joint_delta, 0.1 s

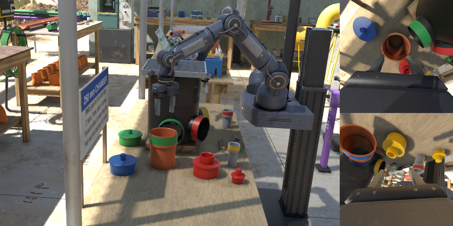R joints 23 37 -6 104 24 61 5, 385 -226 854, -15 70 -70, -77 -53 -37, 70. L joints 1 45 -34 67 5 64 -72, 550 416 911, 0 0 -100, -71 -71 0, 67. Torso joints 496. Base. Camera 440 2048 1420, 5 -95 -30, -100 -7 4

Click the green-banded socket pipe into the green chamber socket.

R500500500500500500500500 L498509488503514492491500 B500500500
